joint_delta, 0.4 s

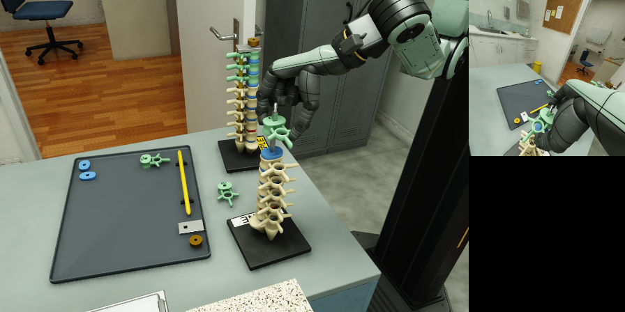R joints -29 -5 128 -40 -100 82, 497 80 315, 32 13 -94, 47 -88 3, 34, tips 19 20 149, 20 90 150, 8 54 76, -14 51 68. Torso joints 841. Base. Camera 766 610 686, -26 -75 -60, -95 32 0

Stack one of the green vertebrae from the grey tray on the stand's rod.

R500474446507563552485t501517497i502484497m500499501r500500500 B500500500
